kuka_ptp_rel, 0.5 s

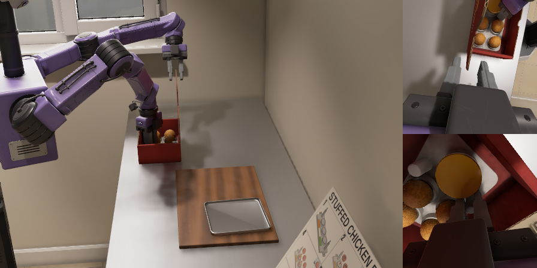R joints 125 0 42 93 -30 -58 132, 476 0 34, 1 0 -100, -83 -56 -1, 16. L joints 102 20 86 37 -10 -123 -44, 638 154 227, -16 -48 -87, -95 31 0, 30. Torso joints 736. Base. Camera -20 -1754 880, 34 85 -41, 92 -38 -3

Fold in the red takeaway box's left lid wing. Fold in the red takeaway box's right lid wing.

R: PTP_REL {A1 -0.08, A2 -0.09, A3 -0.05, A4 -0.08, A5 0.05, A6 0.03, A7 0.01}
R: GRIP(30.8)
L: PTP_REL {A1 -0.02, A2 -0.13, A3 0.00, A4 -0.23, A5 0.05, A6 -0.10, A7 -0.02}
